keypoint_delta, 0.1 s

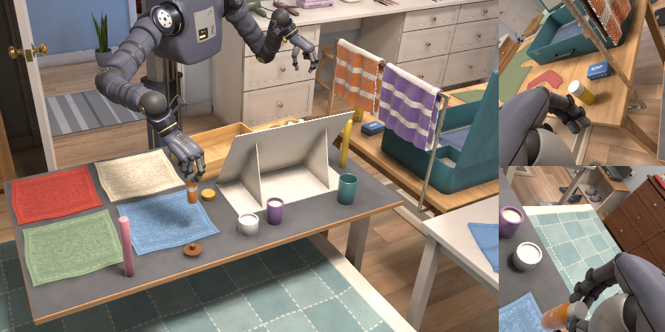R -136 805 1223, 1 100 -1, 86 -2 -52, 12, tips 15 32 124, 23 59 125, 6 60 125, -10 43 56, -22 42 51. L 246 801 2034, 7 100 -3, -92 8 38, 42, tips 15 -18 124, 24 -75 125, 6 -75 125, -10 -40 66, -21 -39 59. Base. Camera 1004, 2 53 85, 100 -3 0

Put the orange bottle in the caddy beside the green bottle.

R486495515512501492494501509t502520493i499490497m500490496r500500500l500500500 L500500500504500498496500502t500500500i500500500m500500500r500500499l500500500 B500500500
